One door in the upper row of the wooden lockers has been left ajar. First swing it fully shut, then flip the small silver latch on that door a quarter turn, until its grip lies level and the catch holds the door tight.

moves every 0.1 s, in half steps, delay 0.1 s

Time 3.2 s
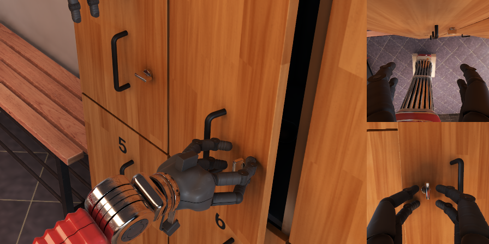C537 R527656431572519567432500573033t518475647i518524647m482524647r482474647e415665352 L451618503500600500559500419126t518574647i518426647m482426647r482574647e383565549

R550512529517500483500e541490512
R544510528515502485500r500501500e537496520
R535504520509502489500r500502499e522510535
R525502519506500494500r500503499
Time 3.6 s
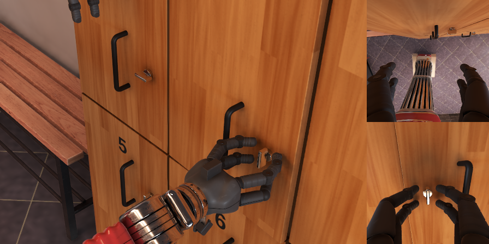C537 R538659437574503567433500574033t518475647i518524647m482524647r482473648e423664356 L451618503500600500559500419126t518574647i518426647m482426647r482574647e383565549

R517498515
R511498509
R504496504
hold
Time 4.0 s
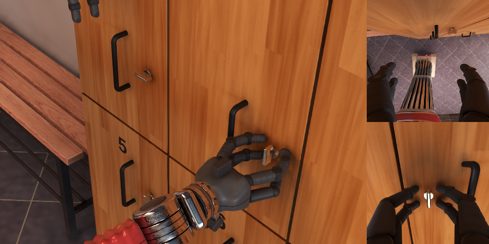C537 R541659439574500568432500574033t518475647i518524647m482524647r482475646e425666362 L451618503500600500559500419126t518574647i518426647m482426647r482574647e383565549

hold
R498498500t500502500i500498500m500498500r500502500
R494498498t500505500i500495500m500495500r500505500
R490496497t500506500r500508500
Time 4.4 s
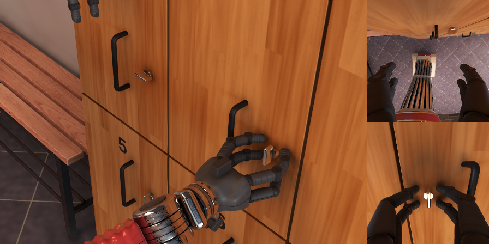C537 R541659439574500568432500574032t518476647i518524647m482524647r482476646e425666361 L451618503500600500559500419126t518574647i518426647m482426647r482574647e383565549

R488494493t500505500i500495500m500495500r500505500
Rt500505500i500495500m500495500r500505500
Rt500501500i500499500m500499500r500501500
Rt500511496i500486495m500485495r500515495
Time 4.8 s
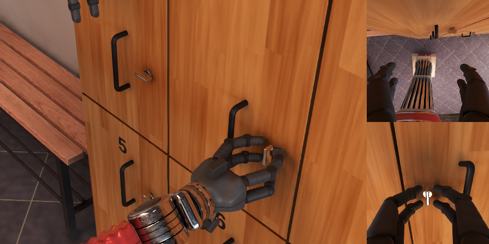C537 R540659438574500568432500574019t518483647i518518647m482518647r482482646e424666360 L451618503500600500559500419126t518574647i518426647m482426647r482574647e383565549

Rt500502500i500499500m500499500r500501500
Rt500504501i500496501m500497501r500503501
Rt500496502i500500502m500500502r500495502
Ri500497501m500497501
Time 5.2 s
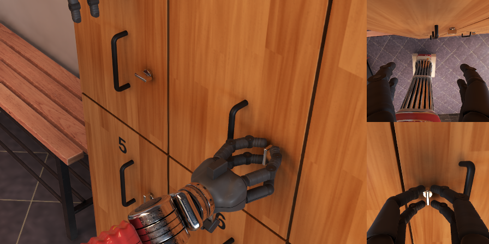C537 R540659438574500568432500574010t518487647i518513646m482514646r482486646e424666360 L451618503500600500559500419126t518574647i518426647m482426647r482574647e383565549

Ri500495500m500495500r500498500
Ri500495500m500495500
Ri500495500m500495500
Rt500505498i500494497m500493497r500506498
